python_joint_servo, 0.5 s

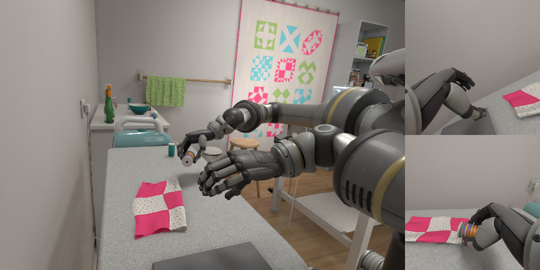R joints 3 84 24 126 -134 41 -90, 646 -343 966, 43 46 -78, 85 -49 18, 26, tips 13 19 104, 18 58 105, 4 58 105, -10 56 102, -24 54 92. L joints 115 26 -85 121 18 -85 101, 684 -52 1018, 51 -29 -81, -86 -7 -51, 52, tips 13 -7 105, 17 -71 106, 3 -72 105, -11 -72 103, -23 -74 92. Torso joints 140. Camera 851 287 1212, -35 -90 -25, -94 35 7
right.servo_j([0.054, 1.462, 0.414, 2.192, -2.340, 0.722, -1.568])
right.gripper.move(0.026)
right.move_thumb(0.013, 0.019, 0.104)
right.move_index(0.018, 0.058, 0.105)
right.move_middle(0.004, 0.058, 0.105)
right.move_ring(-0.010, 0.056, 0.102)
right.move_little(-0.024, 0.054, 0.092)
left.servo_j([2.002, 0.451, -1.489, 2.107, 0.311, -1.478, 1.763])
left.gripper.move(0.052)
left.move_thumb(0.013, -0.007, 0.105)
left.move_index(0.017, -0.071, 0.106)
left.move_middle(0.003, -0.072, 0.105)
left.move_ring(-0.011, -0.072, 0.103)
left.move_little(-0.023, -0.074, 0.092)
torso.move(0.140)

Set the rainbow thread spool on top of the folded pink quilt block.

right.servo_j([-0.389, 2.028, 0.627, 2.016, -2.667, 0.600, -0.836])
right.gripper.move(0.011)
right.move_thumb(0.013, 0.040, 0.098)
right.move_index(0.017, 0.046, 0.102)
right.move_middle(0.004, 0.051, 0.103)
right.move_ring(-0.011, 0.055, 0.102)
left.servo_j([2.003, 0.451, -1.488, 2.107, 0.312, -1.478, 1.763])
left.gripper.move(0.053)
left.move_thumb(0.012, -0.006, 0.105)
left.move_index(0.017, -0.071, 0.105)
left.move_middle(0.003, -0.071, 0.105)
left.move_ring(-0.010, -0.072, 0.103)
